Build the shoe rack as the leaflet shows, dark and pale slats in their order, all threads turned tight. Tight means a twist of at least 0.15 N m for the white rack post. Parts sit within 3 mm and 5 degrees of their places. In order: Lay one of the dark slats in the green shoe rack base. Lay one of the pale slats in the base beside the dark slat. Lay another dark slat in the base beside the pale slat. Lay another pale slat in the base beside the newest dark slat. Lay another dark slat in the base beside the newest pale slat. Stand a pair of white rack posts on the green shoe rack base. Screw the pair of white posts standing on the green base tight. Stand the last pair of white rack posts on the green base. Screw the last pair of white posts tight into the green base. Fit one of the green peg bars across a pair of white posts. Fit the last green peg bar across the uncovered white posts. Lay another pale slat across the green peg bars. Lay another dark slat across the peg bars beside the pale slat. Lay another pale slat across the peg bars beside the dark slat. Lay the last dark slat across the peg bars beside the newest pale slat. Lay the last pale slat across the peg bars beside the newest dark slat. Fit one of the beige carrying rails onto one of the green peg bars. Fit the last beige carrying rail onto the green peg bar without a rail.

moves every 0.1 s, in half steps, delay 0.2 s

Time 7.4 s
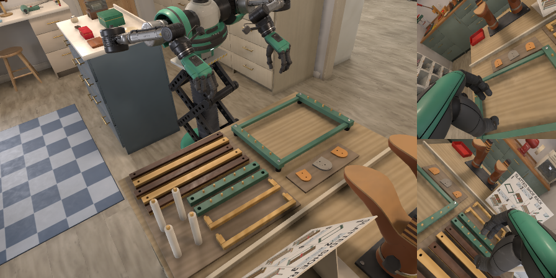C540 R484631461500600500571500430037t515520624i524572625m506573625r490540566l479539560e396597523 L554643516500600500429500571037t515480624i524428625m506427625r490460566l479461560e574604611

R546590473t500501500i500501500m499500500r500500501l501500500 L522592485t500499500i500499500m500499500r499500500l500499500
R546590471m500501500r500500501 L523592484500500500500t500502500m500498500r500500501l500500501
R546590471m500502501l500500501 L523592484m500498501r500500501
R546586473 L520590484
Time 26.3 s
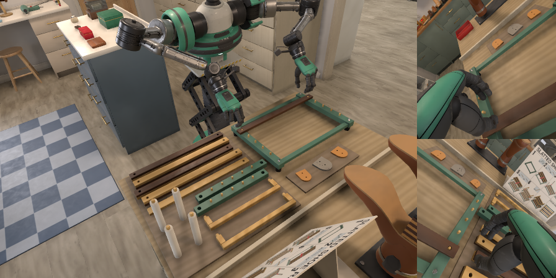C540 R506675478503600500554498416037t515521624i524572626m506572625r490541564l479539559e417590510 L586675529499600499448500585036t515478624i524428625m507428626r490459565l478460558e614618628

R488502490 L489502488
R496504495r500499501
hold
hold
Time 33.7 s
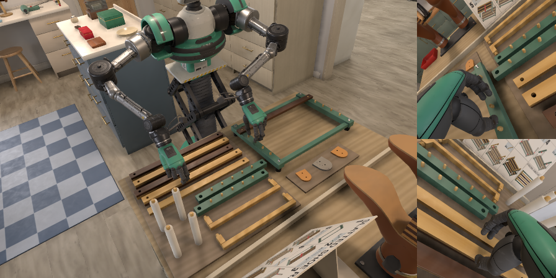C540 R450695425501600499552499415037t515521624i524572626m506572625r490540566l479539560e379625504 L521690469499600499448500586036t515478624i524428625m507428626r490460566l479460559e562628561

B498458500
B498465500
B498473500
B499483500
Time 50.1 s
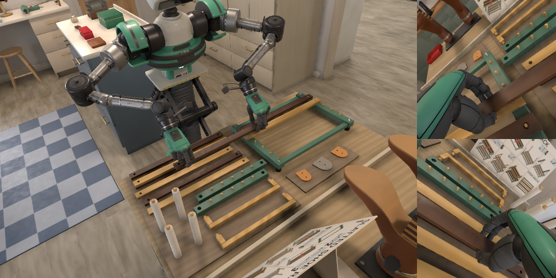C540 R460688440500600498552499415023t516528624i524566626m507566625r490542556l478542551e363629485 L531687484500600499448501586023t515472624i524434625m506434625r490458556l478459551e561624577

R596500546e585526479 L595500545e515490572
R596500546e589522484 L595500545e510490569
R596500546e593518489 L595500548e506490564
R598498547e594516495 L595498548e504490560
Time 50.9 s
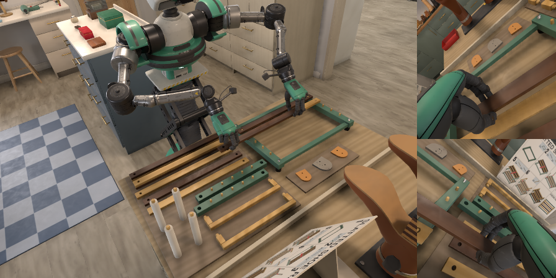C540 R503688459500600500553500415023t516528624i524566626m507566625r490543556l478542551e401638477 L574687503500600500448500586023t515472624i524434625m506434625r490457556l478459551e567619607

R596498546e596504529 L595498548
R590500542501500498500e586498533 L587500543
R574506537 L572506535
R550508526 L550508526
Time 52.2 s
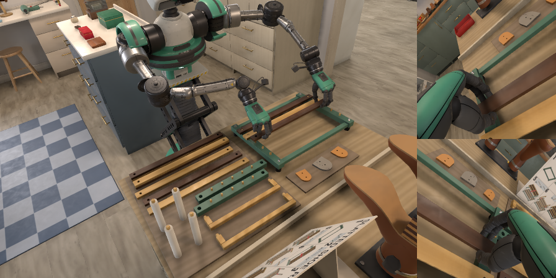C540 R534690473500600500553500415023t516528624i524566626m507566625r490543556l478542551e435639487 L605690517500600500448500585023t515472624i524434625m506434625r490457556l478459551e566619616

R500510500 L499510502
R500510500 L500510500
R500510500 L500510500
R500510500 L499510502
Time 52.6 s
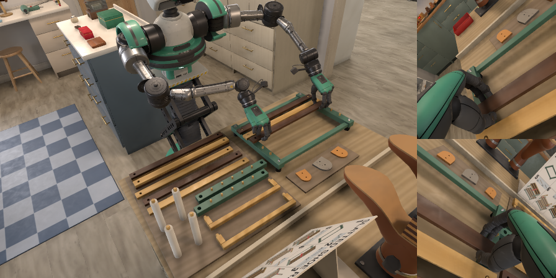C540 R534693473500600500553500415023t516528624i524566626m507566625r490543556l478542551e434640487 L604693518500600500448500585023t515472624i524434625m506434625r490457556l478459551e566620616

R499508502 L499510502t501485495i499509497m500508497
R499506502
hold
hold
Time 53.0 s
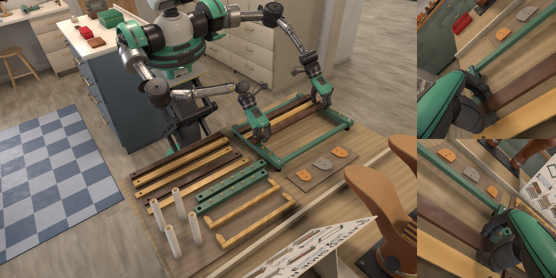C540 R534695473500600500553500415023t516528624i524566626m507566625r490543556l478542551e434641488 L604695517500600500448501585023t515472624i524434625m506434625r490457556l478459551e566620615

hold
Rt501509498i499495499m499495499 L500500500t500492498i499505499m500504499
R500500500t500499500i500499500m500499500 L500502500t500501500i500501500m500501500
Ri500501500m500501500 Li500499500m500499500
Rt500499500i500502500m500502500 Lt500501500i500498500m500498500
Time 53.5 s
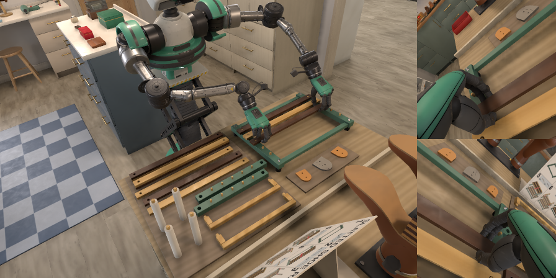C540 R534696473500600500553500415024t516528625i524566626m506567626r490543556l478542551e434642488 L604696517500600500448500585024t515473624i523434625m506434625r490457556l478459551e566620615

R501500498t500499500i500503500m500503500 L500498500t500501500i500498500m500497500
R501496498t500498500i500503500m500503500 L501496498t500502500i500497500m500497500
R498486499t500495500i500504500m500504500r500499504l500498503 L500486500t500504500i500497500m500497500
R494476501l500499503 L496474499t500503500i500499500
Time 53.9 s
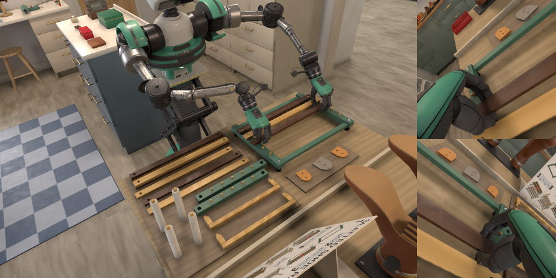C540 R534696473500600500553500415029t515525625i524569626m506569626r490543556l478542551e435642488 L604696517500600500448500585028t515474624i524431625m506431625r490457556l478459551e566620615

R485466497r500498507l501498506 L485464497i500499500r500502504l500500502
R472460491t500499500l501500503 L471460490t500501500i500499500m500499500l500501503
R447472479r500501503l500500503e449486469 L445470481r500502507l501502506
R425486472r500500502l500500502 L426484471
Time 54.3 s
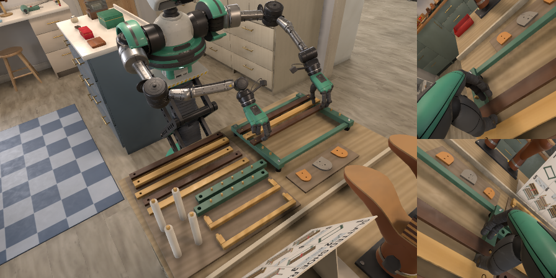C540 R532690473500600500553500415036t515521625i524572626m506573626r490541562l478540556e433640487 L602690517500600499447501585033t514477624i524429625m506428625r490458558l478459552e566619617

R409498467r500500502 L410494465t501501501r500500504l500500503
R403504465r500499502 L403498463r500500502l500500502e504498479
R401504464l500500501 L400498463r500500502l500500502
R401504464e400490485 L401498464
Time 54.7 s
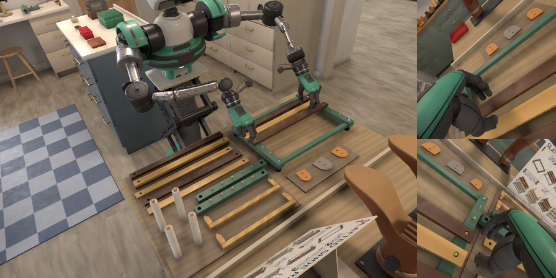C540 R515688467501600499553499415036t515521625i524572626m506573626r490541565l478540558e418639480 L586687511501600500447501585035t515478624i524428625m506428625r490459564l478460558e566619616

R401502464500500500500e401484490 L401500464r500500501
R402502464l501499501e403484499 L403500463
R403506465e403486506 L403500463
R403504465e406480512 L403498463500502500500
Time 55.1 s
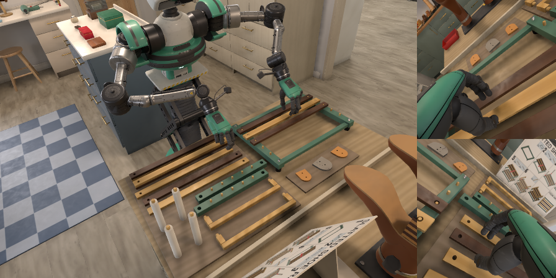C540 R493688460501600499553499415036t515521625i524572626m506573626r490540566l478540559e396638477 L564687504501600500447501585035t515479625i524428625m506428625r490460566l478461559e567619609

R402504464e407478518 L402500464
R403502463e410474525 L402500464
R403504465500502500500e414470530 L402500464
R403502465 L403498463
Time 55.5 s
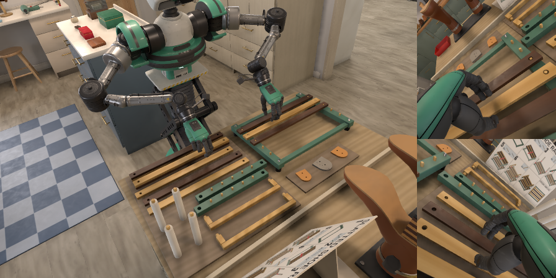C540 R472689452501600499553499415036t515521625i524572626m506573626r490540566l479539560e375634480 L542687496500600500448501585035t515479625i524428625m506428625r490460566l478461559e566621596

R402506464 L403500465
R403504463 L403500465
R403502465 L403504465499502502500e465512422
R403504465 L404508464e458512422
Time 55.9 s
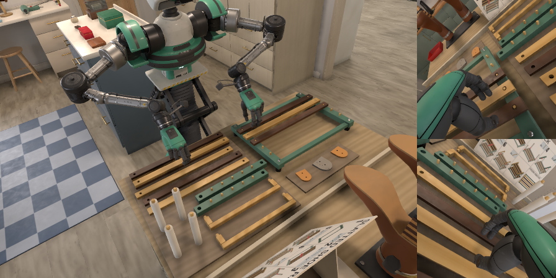C540 R450690445501600499552498415036t515521625i524572626m506573626r490540566l479539560e357627488 L521687489500600500448500585035t515479625i524428625m506428625r490460566l478461559e562624580

R402504464 L404512464e451516422
R404504464 L406518465e444520428
R415508469500502500500 L417522470498500499500e447522439
R431512474 L433524475e452520452
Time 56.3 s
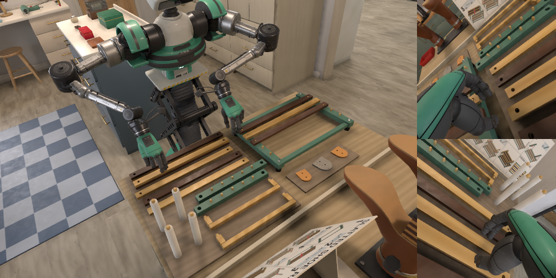C540 R429691438501600499553498415036t515521625i524572626m506573626r490540566l479539560e345619498 L499689482499600500449500586035t515479625i524428625m506428625r490460566l478461559e552627563

R455516485 L458524484
R478512493 L479516491
R494508498 L492510497
hold
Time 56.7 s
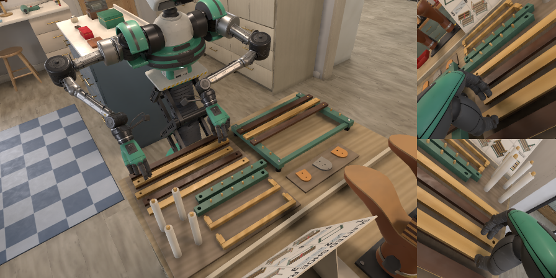C540 R416694433501600499552498415036t515521625i524572626m506573626r490540566l479539560e340615504 L487694477500600499448501586035t515479625i524428625m506428625r490460566l478461559e542632552

hold
hold
R499514502 L502512501499502502500
R501530503498498499500 L504526501
R502534501 L504530501
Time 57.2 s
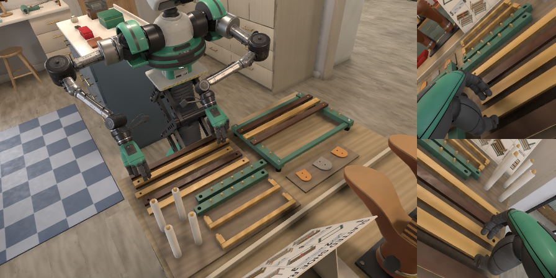C540 R416695433501600499552498415036t515521625i524572626m506573626r490540566l479539560e340615504 L486695477500600499449501586035t515479625i524428625m506428625r490460566l478461559e541633552

R500528500 L502528501
R500520500 L500522500
R500514500 L500514500
R500506500
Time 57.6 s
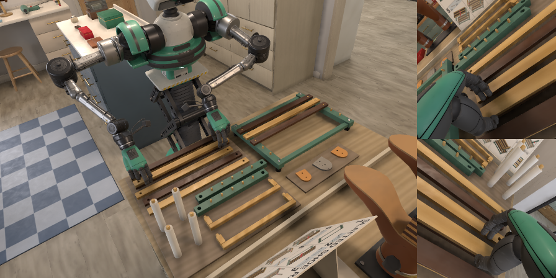C540 R416701433501600498553498415036t515521625i524573626m506573626r490540566l479539560e341617502 L487701477499600499449501586035t515479625i524428625m506428625r490460566l478461559e541636553

L499502502
hold
L500500500
Rt500504500i500496500m500496500 Lt500496500i500502500m500503500
Rt500506500i500494500m500494500 Lt500494500i500504500m500505500
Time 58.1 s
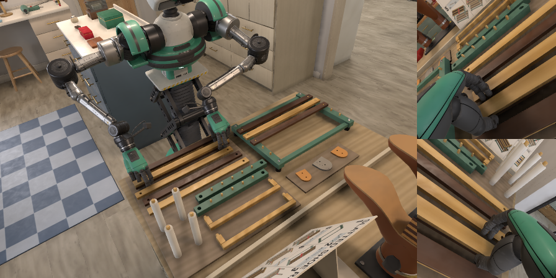C540 R416703433501600498553498415036t515521625i524572626m506573626r490540566l479539560e342618502 L487703477499600498449501586035t515479625i524428625m506428625r490460566l478461559e540637553

Ri500493500m500494500 Lt500494500i500504500m500505500
Rt500505500i500493500m500494500 Lt500494500i500504500m500505500
Rt500501500i500498500m500494500 Lt500499500i500504500m500505500
Rt500504499i500497499m500498499 Lt500498499i500499500m500501499
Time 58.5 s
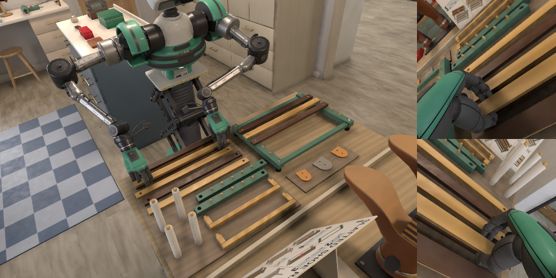C540 R416703433501600498553497415026t515526625i524567626m506567626r490540566l479539560e342617502 L487703477499600498449501586026t515474625i524432625m506432626r490460566l478461559e540637553

Rt501512497i499495498m500496498r500500498l500500498 Lt500491497i500502499m500503498
Rt501519495i499492498m499494497r500500497l500500497 Lt501484496i499505499m500505498r500500497l501500498
R500498500t501519494i498491497m499492496l501500497 L500498500t501481495i499508498m500509497
R499488502i499490497m499491496r500500497l501501497 L499488502t501483495i499508498r500500497l501500497
R501474503i499489497r500500497 L501474503r500500497e506482499
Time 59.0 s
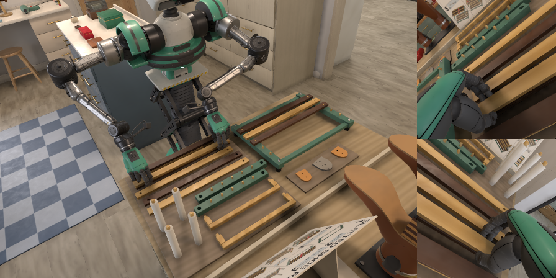C540 R416703433501600498553497415023t515527624i524565626m506565626r490540564l479539558e342618502 L487703477499600498449501586024t515472624i524433625m506433625r490459565l479461559e540637553

R510454507r500500497l500500498 L511454505i499508498l500500498
R524440511502500501500r500500497l500500498 L525440509r500500497l500500498
R550442516 L547444516
R573454519i498490497r500501497l500501498 L571454520r500499497l500499498
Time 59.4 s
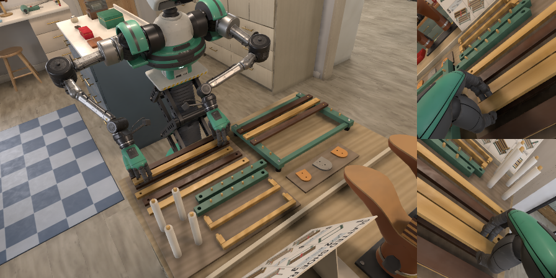C540 R416698434501600498553497415023t515527624i524565626m506565625r490540560l479540555e341616503 L487697477499600498449501586023t515471624i524433625m507433625r490460561l479460556e542633553

R592472524 L590472523502498501500e553472558
R602486526 L601486525r500499498l500499498e552476567
R606496528t502518495m500492497r499501499l500501499 L604496527e546482573
R606500528 L605498530501500498500r499499498l500499498e540486574
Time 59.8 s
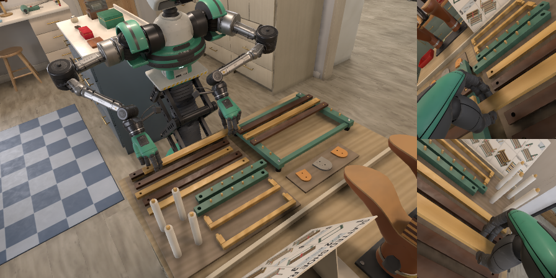C540 R431688438501600498553498415023t515527624i524565626m506565625r491541557l479541552e345618498 L502688481499600498449501586023t515471624i524433625m507433625r490459558l479460553e552628562

R606498528e576534449 L605498530e534486572
R606500528499500502500r500502499 L603502529e528488571
R607498527 L606500528501498498500e522488569
R606500528500498500500 L606498528e517488566
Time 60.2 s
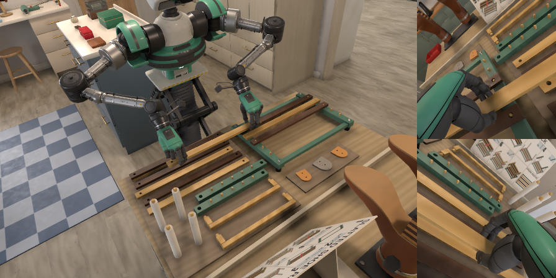C540 R454688443501600499552499415023t515527624i524565626m506565625r490542556l478542551e359627487 L525687487500600499449501586023t515471624i524433625m507433625r490458556l478458551e561624578

R606500528 L606498528e513490561
R606498528 L606498528e509490556
R606498528 L606500528t503484496m499510497r500499500e506490549
R606498528 L604498527
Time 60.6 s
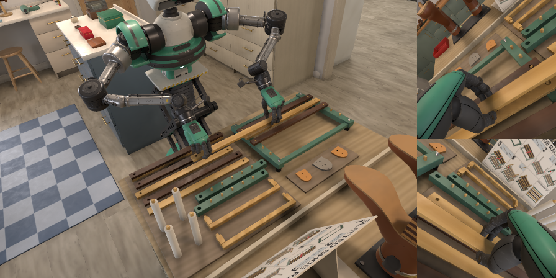C540 R477688448500600499553499415023t515527624i524565626m506565625r490543556l478542551e378633479 L548687492500600500448501585023t515471624i524433625m507433625r490458556l478458551e566622593

R604500527 L603500529
R606498528 L606498528
R606498528 L606500528500498500500
R606498528501498498500e603498522 L605498530
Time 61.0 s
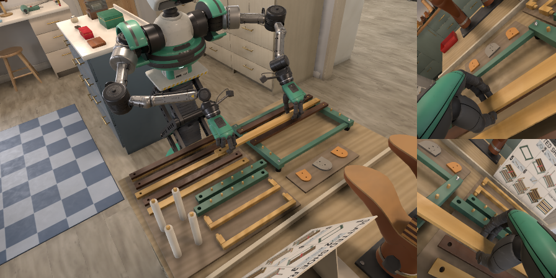C540 R500688454500600499553499415023t515527624i524565626m506565625r490543556l478542551e401637477 L571687498500600500448501585023t515472625i524433625m506434626r490457556l478458551e567620602

R604500527e600492530 L605498530
R602500526e599492539 L602498526
R588504522e588494541 L589504525
R570508517 L571508520
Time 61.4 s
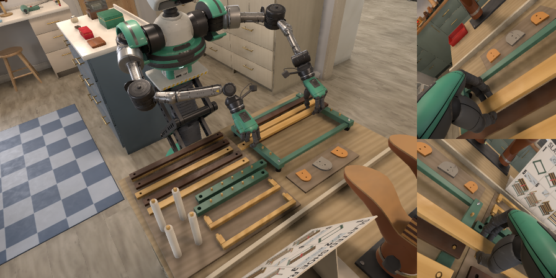C540 R524688460500600500554500416023t515527624i524565626m506565625r490543556l478542551e424637481 L594687503500600500447500585023t515472625i524434625m506434626r490457556l478458551e567620606

R543510511 L543508511
R518508505 L518506505
R503506499 L503504502
hold
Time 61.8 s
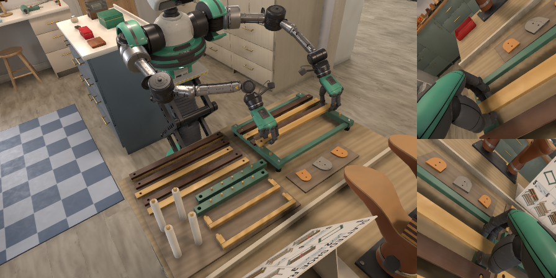C540 R539689464500600500554500416023t515527624i524565626m506565625r490543556l478542551e440636489 L610689507500600500447500585023t515472625i524434625m506434626r490457556l478458551e567621605

R498500499498500499500
L500500500
hold
L500500500
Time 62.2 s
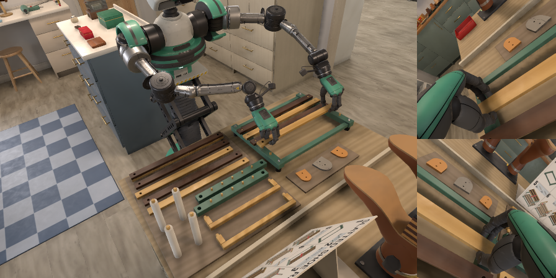C540 R540690463501600499554499416023t515527624i524565626m506565625r490543556l478542551e440637490 L611690507500600500447500585023t515472625i524434625m506434626r490457556l478458551e567621605

R500506500 L499506502
R499514502 L497512505499500502500
R499514502 L499514504
R500510500 L499510502
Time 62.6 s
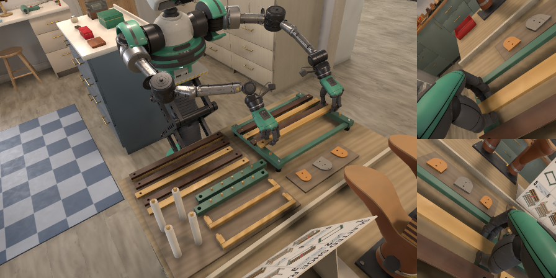C540 R540691463501600499554499416023t515527624i524565626m506565625r490543556l478542551e440637490 L611691507500600500447500585023t515472625i524434625m506434626r490457556l478458551e567621605

R500508500 L499510502
R500510500 L499510502
R499510502 L500510500
R499510502 L500510500e501496496
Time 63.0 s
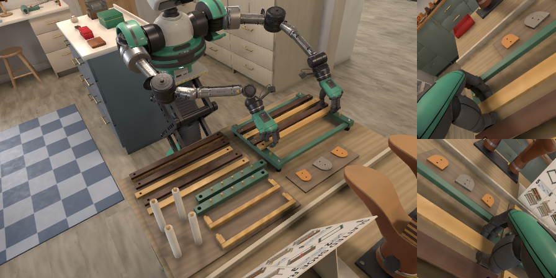C540 R540694464501600499554499416023t515527624i524565626m506565625r490543556l478542551e440638490 L610694508499600499447500585023t516472625i524434625m506434626r490457556l478458551e567622605

hold
hold
hold
R500500500t501514497i499492498m500494498 L500500500t501487496i499506498m499507497
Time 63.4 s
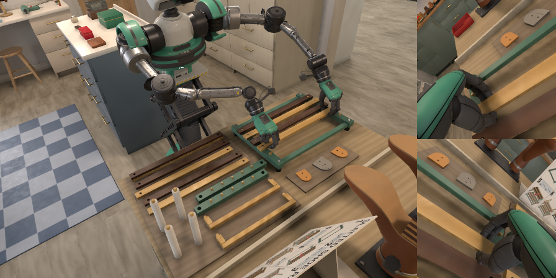C540 R540696464501600499554499416023t515527624i524565626m506565625r490543556l478542551e441639491 L611696508500600499447500585023t516472625i524434625m506434626r490457556l478458551e567622604

R500502500t500505499i500497499m500498499 Lt500496499i500502499m500502499
Rt500499500i500501500m500501500 Lt500501500i500499500m500499500
Rt500499500i500502500 L500500500t500501500i500498500
R501498498t500499500i500502500m500502500 L501498498t500501500i500498500m500498500
R501496498t500498500i500502500m500502500 L501496498t500502500i500497500m500497500
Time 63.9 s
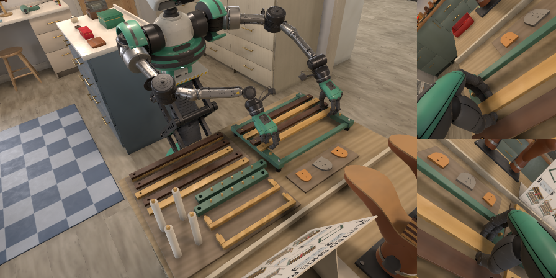C540 R540696464501600499554499416026t515525624i524566626m506566625r490543556l478542551e441639491 L611696508500600499447500585026t515474625i524433625m506433626r490457556l478458551e567622604

R500486500t500495500i500506500m500506500r500499501l500499501 L500486500t500506500i500495500m500495500r500501501l500501501
R494474501t500496500r500500503l500499504 L496476502t500505500i500497501r500503503
R481464500t500498500r500499504l500499503 L481464500t500503500m500498500r500502506l501502505
R464462496i500501500r500497505l501499506 L463460495r500501504l501501504
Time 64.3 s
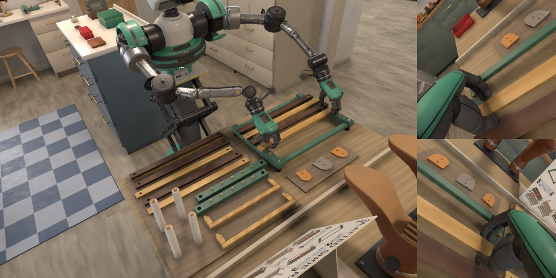C540 R540694463501600499554499416034t515522624i524570626m506570625r490543557l478541552e441639491 L611694507500600499447501585034t515478625i524428625m506428626r490458557l478459551e567622604

R438474488t500501500r500498506e438492459 L438470488r500500503l501502504
R414488485l501499504e417498455 L413484484r500500502l500500504
R398498481r500500502e400504459 L398494481r500500502l500500504
R391502481r500500502e395506467 L393498480r500500502l500500502
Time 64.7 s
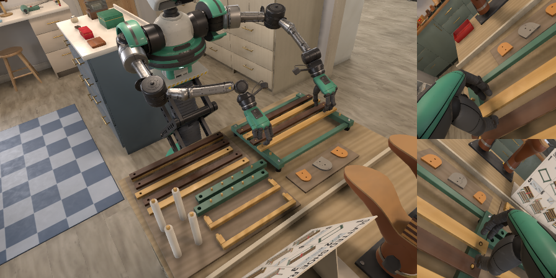C540 R530688462501600499554498416036t515521624i524573626m506573625r490540563l479540558e432637485 L601687506500600499447501585037t515479625i524428626m506427626r490460562l479461556e567619607

R391504481e392502475 L391500481r500500502
R391506484e394498483 L391500481r500500502
R391506481e394494490 L392500479r500500502
R391504481e394490498 L392500479501500498500l501500501
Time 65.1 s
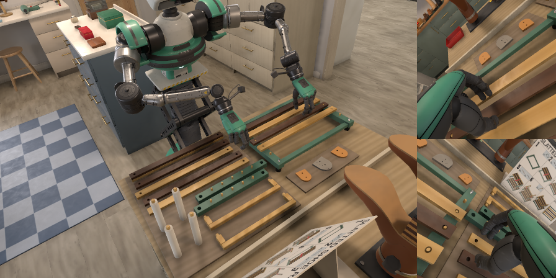C540 R507688459502600498554498416036t515521624i524573626m506573625r490540566l479539559e410638478 L577687503500600499447501585037t515479625i524428626m506427626r490460565l478461559e567619608

R391504481e394486505 L391500481
R391504481e396482513 L391498481
R391504481502502501500e398478521 L393498480
R392504482e400472528 L393500480499502502500
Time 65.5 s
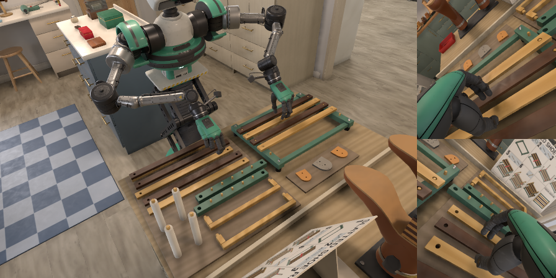C540 R483689455501600498554498416036t515522624i524573626m506573625r490540566l479539559e386636478 L554687499501600499447501585037t515479625i524428626m506427626r490460566l479461560e567620602

R392504482e403466535 L392500479
R392504482 L392500482
R391504481 L393498480
R392504482 L392500479e473512420
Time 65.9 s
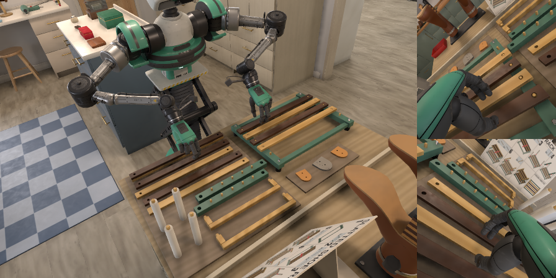C540 R460690452501600499553498415036t515522624i524573626m506573625r490540566l479539559e364630484 L530687495500600499448501585037t515479625i524428626m506427626r490460566l479461560e565623590

R392504482 L392504479499502502500e466512420
R392504482 L393508480e459518420
R392504482500502500500 L395514482e452524421
R395504481 L397518483e445524423
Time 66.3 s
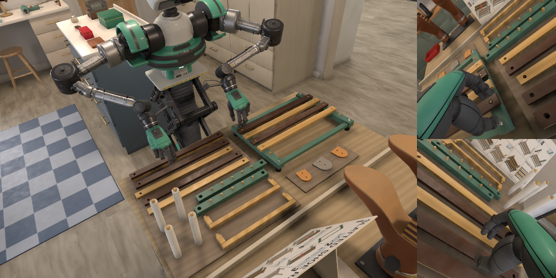C540 R436691448501600499553498415036t515522624i524573626m506573625r490540566l479539559e347620496 L506687492499600498448501586037t515479625i524428626m506427626r490460566l479461560e559626573

R407508482 L408520483
R421512486 L423522486
R448516492 L451522492
R474514495 L476518496
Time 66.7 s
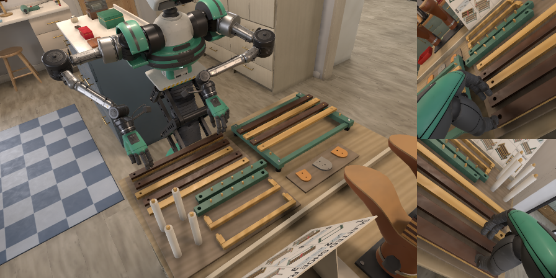C540 R414692445501600499553498415036t515522624i524573626m506573625r490540566l479539559e337611509 L485691488499600499448501586037t515479625i524428626m506427626r490460566l479461560e547631557

L491512499
R500502500
hold
L502498501
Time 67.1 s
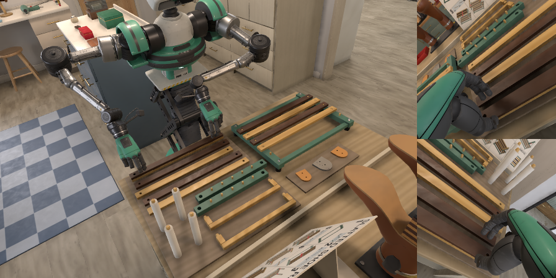C540 R409695444501600499552498415036t515522624i524573626m506573625r490540566l479539559e335609512 L479695488499600499448501586037t515479625i524428626m506427626r490460566l479461560e541635553

R500502500 L502500501500502500500
R500514500 L504514501
R499528502497500501500 L504528501
R500532500 L504532501
R500530500 L500528500e497506501
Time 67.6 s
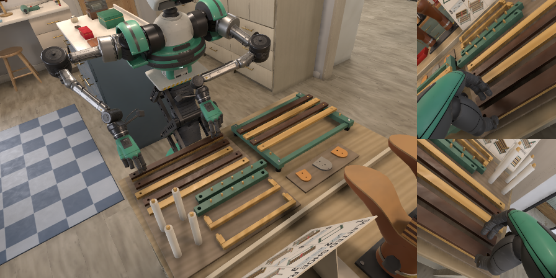C540 R409696444501600499553498415036t515522624i524573626m506573625r490540566l479539559e336609511 L480696488499600498449501586037t515479625i524428626m506427626r490460566l479461560e542635553

R502522501 L500522500
R499514502 L500514500
R498506499 L499508502
R500502500
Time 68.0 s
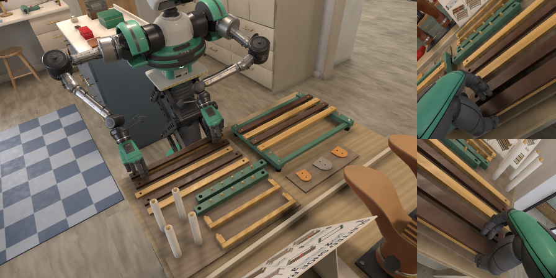C540 R409703444501600498553497415036t515522624i524573626m506573625r490540566l479539559e337611509 L480702488499600499449501586037t515479625i524428626m506427626r490460566l479461560e541637554

hold
hold
Rt500505500i500494500m500495500 Lt500494500i500507500m500506500
hold
Rt500505500i500494500m500495500 Lt500494500i500508500m500506500
